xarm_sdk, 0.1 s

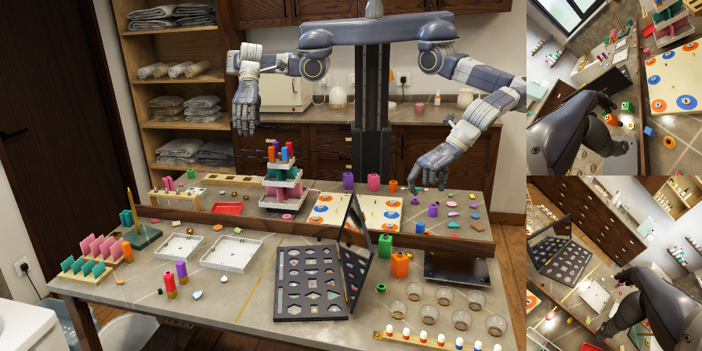R 434 -377 369, 4 0 -100, 100 0 4, 96, tips 15 -12 123, 21 106 124, 4 106 125, -13 107 122, -28 104 102. L 526 129 203, 1 -4 -100, -31 95 -4, 65, tips 15 -8 124, 23 -88 125, 6 -87 125, -10 -40 66, -21 -39 59. Base. Camera 1644 -80 752, -89 -21 -40, -19 98 -9
right.set_servo_cartesian([433.5, -377.1, 369.2, 177.5, 0.1, 90.2])
right.set_gripper_position(850)
right.move_thumb(15.0, -12.0, 123.1)
right.move_index(21.1, 105.7, 124.2)
right.move_middle(4.0, 106.3, 125.3)
right.move_ring(-12.5, 106.7, 121.6)
right.move_little(-28.1, 104.4, 102.2)
left.set_servo_cartesian([525.6, 128.9, 202.8, -177.6, -0.2, -161.8])
left.set_gripper_position(573)
left.move_thumb(15.3, -7.9, 124.5)
left.move_index(23.3, -87.8, 125.5)
left.move_middle(6.0, -87.3, 124.9)
left.move_ring(-9.8, -40.0, 65.7)
left.move_little(-21.3, -39.0, 58.9)
base.move(0.0, 0.0, 0.0)

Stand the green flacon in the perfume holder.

right.set_servo_cartesian([433.3, -377.4, 369.1, 177.5, 0.1, 90.2])
left.set_servo_cartesian([538.1, 96.5, 182.2, -177.6, 0.2, -171.3])
left.set_gripper_position(543)
left.move_thumb(15.3, -9.9, 124.5)
left.move_index(23.3, -83.8, 125.5)
left.move_middle(6.0, -84.3, 124.9)
left.move_ring(-9.3, -40.1, 65.8)
left.move_little(-21.3, -39.3, 60.0)
